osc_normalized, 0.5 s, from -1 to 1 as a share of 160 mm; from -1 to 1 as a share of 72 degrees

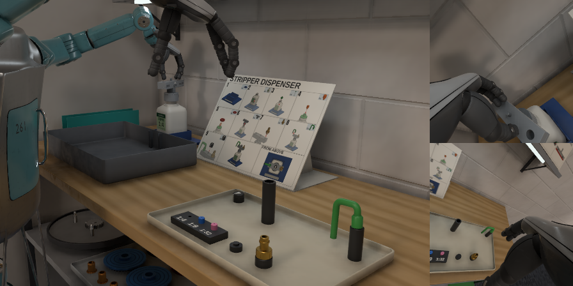R 501 -281 334, 0 0 -100, 100 0 0, 96, tips 15 -12 123, 21 106 124, 4 106 125. L 469 626 248, 0 0 -100, -78 -63 0, 47, tips 16 -16 125, 24 -77 125, 6 -78 126. Base. Camera 470 -975 381, 10 97 -23, 100 -10 1

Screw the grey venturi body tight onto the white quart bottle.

[0.000, 0.000, 0.000, 0.000, 0.000, 0.000, -1.00, 0.000, 0.000, 0.000, 0.000, 0.000, 0.000, 0.000, 0.000, 0.000, -0.008, 0.003, -0.002, 0.002, 0.001, 0.800, 0.02, 0.000, 0.000, 0.000, 0.000, 0.000, 0.000, 0.000, 0.000, 0.000, 0.000, 0.000, 0.000]
